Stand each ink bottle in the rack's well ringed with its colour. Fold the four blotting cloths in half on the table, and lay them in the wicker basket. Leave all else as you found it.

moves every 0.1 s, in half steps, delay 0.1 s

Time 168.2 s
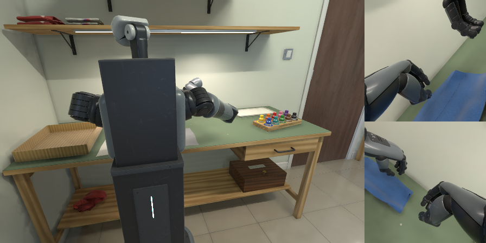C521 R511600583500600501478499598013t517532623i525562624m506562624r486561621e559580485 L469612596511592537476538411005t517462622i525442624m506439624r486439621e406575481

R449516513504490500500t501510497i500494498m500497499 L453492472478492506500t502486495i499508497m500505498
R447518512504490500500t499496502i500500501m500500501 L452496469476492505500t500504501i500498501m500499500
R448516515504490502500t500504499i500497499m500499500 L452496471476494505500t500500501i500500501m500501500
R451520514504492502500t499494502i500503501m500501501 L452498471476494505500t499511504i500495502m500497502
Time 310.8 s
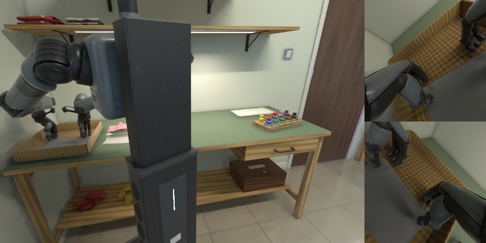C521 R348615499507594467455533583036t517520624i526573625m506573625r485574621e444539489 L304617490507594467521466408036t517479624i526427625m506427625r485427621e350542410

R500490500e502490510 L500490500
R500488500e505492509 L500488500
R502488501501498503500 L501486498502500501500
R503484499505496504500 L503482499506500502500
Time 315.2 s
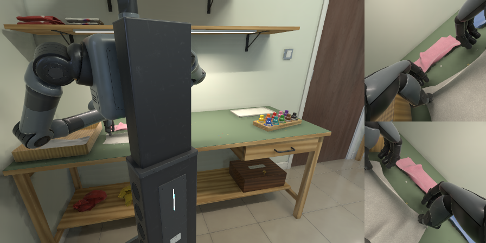C521 R428616520499600501461499592026t516525624i525568624m506568624r485569621e519533517 L385618509500600501516501401031t517477624i526430625m506429625r485429621e368566397

R501512498 L500512500
R500506500 L500506500
hold
hold
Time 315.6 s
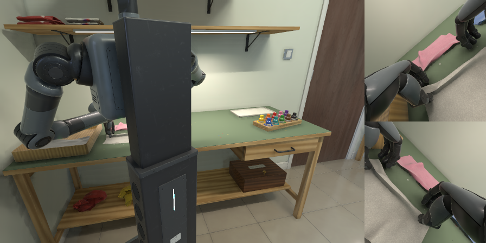C521 R428618520499600501461499592026t516525624i525568624m506568624r485569621e519534517 L385620509500600501516501401031t517477624i526430625m506429625r485429621e368567396

hold
R500500500 L500502500
R500504500 L500504500
R500506500 L500506500
R500508500 L500506500
R500506500 L500506500
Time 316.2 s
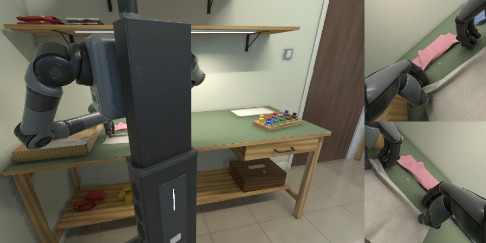C521 R428619520499600501461498592026t516525624i525568624m506568624r485569621e519534516 L385621509500600501516501401031t517477624i526430625m506429625r485429621e369567396

R500506500
L501504498
Rt501500500
L500504500
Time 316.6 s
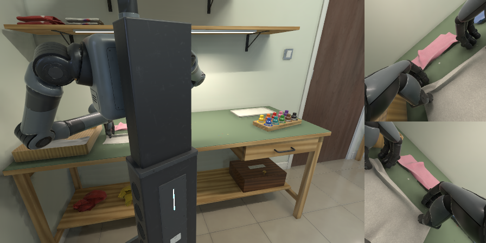C521 R428620520499600501461499592026t516526623i525568624m506568624r485569621e519535516 L385621509500600501516501401030t516476624i526430625m506429625r485429621e369567396

hold
Lt501501500
R500504500
hold
Lt501502500
R502502496 L501502498
R503502493t502499501 L502502496
R504504491 L500502494
R505504489 L501502492
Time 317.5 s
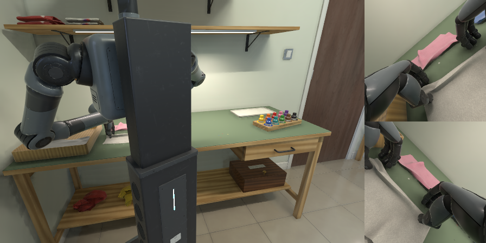C521 R429620519499600501461499592024t517527623i525568624m506568624r485569621e519535516 L385621508500600501516501401031t517477623i526430625m506429625r485429621e369567396

R506504485 L501502492
R506502485t500496501 L499502491t500502501
R506504485t500495500 L499502491
R507504488t499495500 L499502491
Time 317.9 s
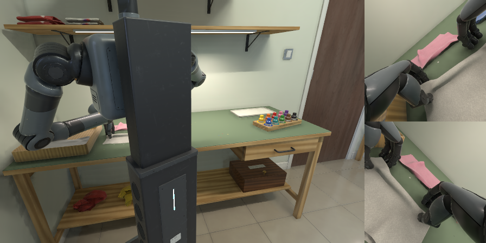C521 R429620517499600501461498592024t518527624i525568624m506568624r485569621e520535516 L386621507500600501516501401030t517476623i526430625m506429625r485429621e369567394

R507504488 L501502492
R504502491t499495501
L499502497
Rt499496501 Lt500503500
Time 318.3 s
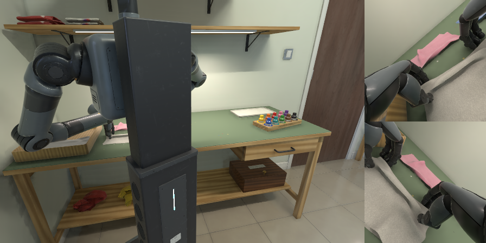C521 R430620515499600501461498592026t517525623i525568624m506568624r485569621e520536515 L386621506500600501516501401030t517476624i526430625m506429625r485429621e369567393

R501504498
Lt499503500
R503504497t499504500i500496500m500496500r500494500 L499502497t499496500i499506499m500506499r500505500
R504504495t500505500 L500502496
R505504493t500505500i500496500m500496500r501494500 L500502494t500495500i499506500m500506500r500505500
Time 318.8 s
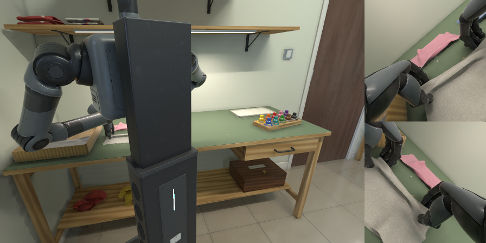C521 R430620514499600501461499592022t517527624i525566625m506566624r486566621e520536515 L386621505500600501516501401027t517476624i525433625m506432625r486432621e368567393

R503504493t500505500i500496500m500496500r501494500 L500502494t500495500i500504500m500505500r500505500
R502504494t499504500i500496500m500496500r501494500 L500502494t500496500i500504500m500505500r500505500
R504504495t499504500i500495500m500496500r501494500 L500502494t500496500i500505500m500505500r500505500
R505504493t500504500i500495500m500496500r501494500 L500502494t500496500i500505500m500505500r500505500
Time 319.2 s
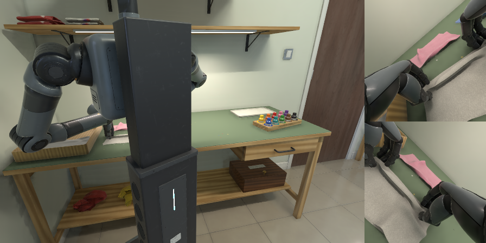C521 R431620513499600501461498592012t517533624i525561625m506561624r486558621e521536515 L386621504500600501516501401015t517470624i525438625m506439625r486438621e368568391

R505504493t500505500i500495500m500496500r501494500 L500502494t500496500i499505500m500505500r500505500
R505504493t500504500i499494500m500495500r501494499 L500502494t500496500i499506500m500506500r500506500
R504504495t500504500i499494500m500495500r501494499 L500502494t500495500i499507500m500506500r501506500
R504504495t499505500i499492499m500494500 L500504494t499495500i499508499m500506499r501506500
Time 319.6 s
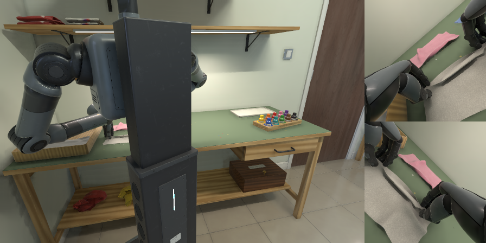C521 R432620512499600501461498592003t517537624i524557626m506557625r487550621e521537515 L386621502500600501516501401006t517466624i524442626m506444625r487445621e368568390

R505504493t499506499m500494499 L500504496t499494500i499509498m500507499r501506500
Rt500502499i500496499m500493499 L498504495t500493499i499507498m500507499
R504506495t501515495i499489496m500494497 L499504493t501486495i499511496m500506497
R502504494t503526489i499482493m500492495 Lt502474489i499517493m500510494
